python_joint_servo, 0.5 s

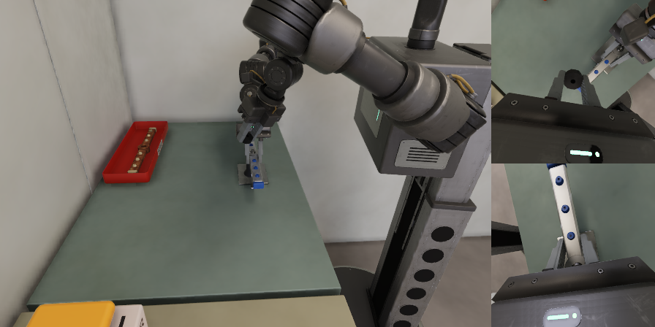R joints 90 24 -96 110 -56 5 -105, 458 -24 932, -9 48 -87, 98 19 0, 29. L joints 122 20 -104 133 -68 -6 153, 468 95 1074, 42 -17 -89, -71 -67 -20, 30. Torso joints 729. Base. Camera 383 857 1442, 10 -85 -51, -99 -12 1
right.servo_j([1.564, 0.423, -1.682, 1.913, -0.974, 0.092, -1.829])
right.gripper.move(0.029)
left.servo_j([2.138, 0.353, -1.814, 2.315, -1.179, -0.109, 2.677])
left.gripper.move(0.030)
torso.move(0.729)
base.move(0.000, 0.000, 0.000)

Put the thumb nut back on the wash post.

right.servo_j([1.560, 0.423, -1.684, 1.911, -0.973, 0.088, -1.832])
right.gripper.move(0.060)
left.servo_j([2.137, 0.354, -1.814, 2.314, -1.179, -0.109, 2.676])
left.gripper.move(0.000)
